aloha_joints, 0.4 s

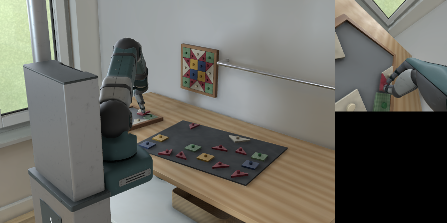R joints -46 60 62 24 -23, 571 529 44, 16 -17 -97, 44 90 -8, 0, tips 15 35 124, 16 54 125, 7 44 69. Torso joints 572. Base. Camera -555 -965 710, 61 71 -34, 76 -65 0
[-0.802, 1.047, 1.078, 0.416, -0.395, 0.00, 0.015, 0.035, 0.124, 0.016, 0.054, 0.125, 0.007, 0.044, 0.069, 0.572, 0.000, 0.000, 0.000]

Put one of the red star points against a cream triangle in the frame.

[-0.799, 1.058, 1.073, 0.411, -0.392, 0.00, 0.015, 0.035, 0.124, 0.016, 0.054, 0.125, 0.006, 0.044, 0.069, 0.572, 0.000, 0.000, 0.000]
